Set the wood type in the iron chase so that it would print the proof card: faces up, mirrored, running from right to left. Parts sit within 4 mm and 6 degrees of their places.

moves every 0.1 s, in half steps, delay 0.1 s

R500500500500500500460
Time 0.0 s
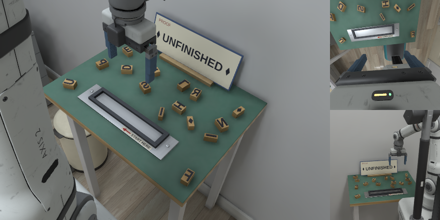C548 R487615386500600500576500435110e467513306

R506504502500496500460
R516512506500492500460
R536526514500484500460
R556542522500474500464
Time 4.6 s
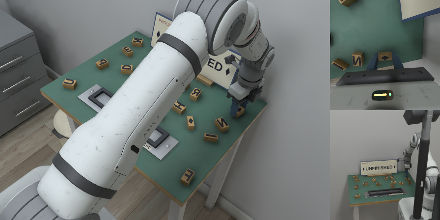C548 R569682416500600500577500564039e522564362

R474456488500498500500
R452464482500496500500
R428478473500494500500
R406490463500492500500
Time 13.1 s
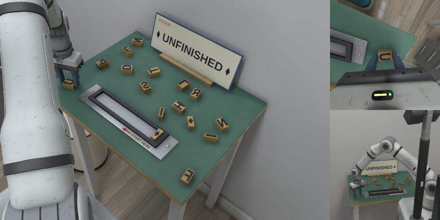C548 R429683440500600500403500524043e444558377

hold
R500498500500500500500
hold
hold
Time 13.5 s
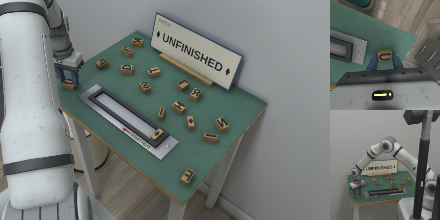C548 R429683441500600500403500524039e444558377

R500500500
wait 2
R500484500
R502466498500502500500
R510454492500508500500
R522454484500518500500
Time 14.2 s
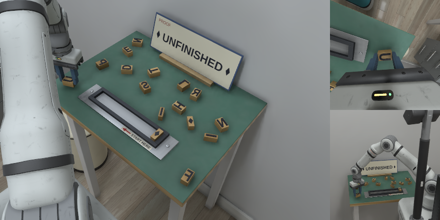C548 R429679440500600500403500525039e445556376

R544464470500534500500
R564476459500552500500
R582490443500568500500
R595496435498578500500
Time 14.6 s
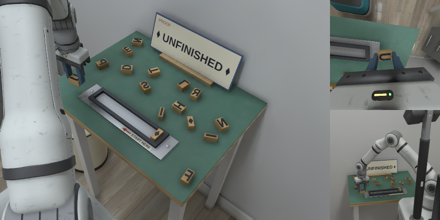C548 R439672434500600500414500551039e450548371

R601500429498584500500
R603500429500584500500
R603500429500584500500
R603498429500584500500
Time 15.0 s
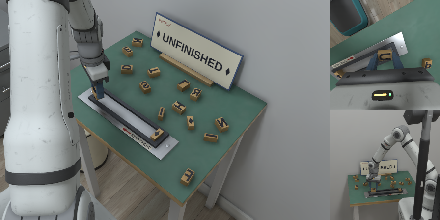C548 R459672419499600500456499590039e460540365

R603500429498584498500
R603500431498584498500
R603500431498584500500
R601500431500582500500
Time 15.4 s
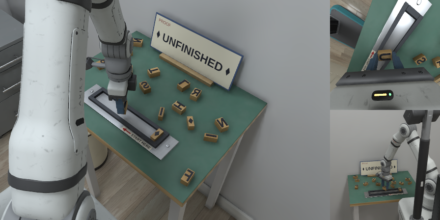C548 R479672405500600500514500599039e472534358

R589500439500572498500
R570504451500558498500
R546508468498540500500
R528514480498524500500
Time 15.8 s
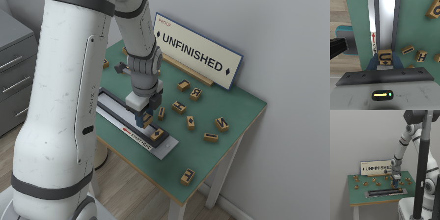C548 R496673393500600500558500582039e482532352

R514520492
R504524498
R500518500500500500500
R500508502
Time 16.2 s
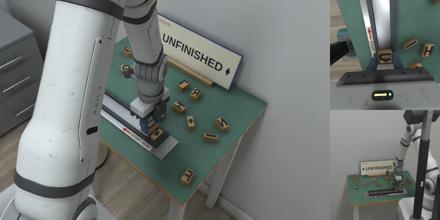C548 R498677392500600499563501578039e485534354

R500502500
hold
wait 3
R502502498
R504506496
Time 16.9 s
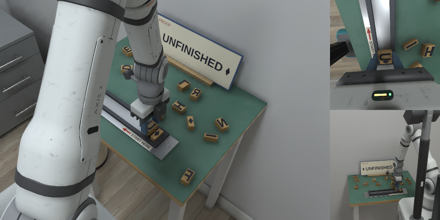C548 R498677392500600500563500578039e485534355

R504510496
R502514498
R502516500
R502514498
